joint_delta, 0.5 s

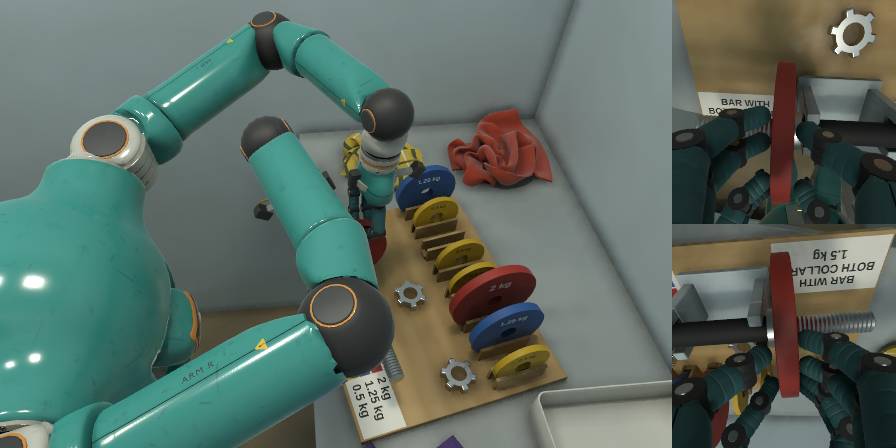R joints 130 17 -76 97 83 -89 10, 398 171 164, 35 8 -93, -16 99 2, 19, tips 0 -18 145, 12 18 147, -12 19 147. L joints 111 70 -70 108 -73 96 -16, 456 183 157, -10 1 -99, 16 -99 -3, 19, tips 0 18 145, 12 -18 146, -12 -18 147. Torso joints 405. Base. Camera 349 -384 826, 7 65 -76, 99 -12 -1

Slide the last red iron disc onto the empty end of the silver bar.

R514572507486504500419521t500489501i500510500m500509500 L561414502361480542465521t500511500i500490500m500490500 B500500500
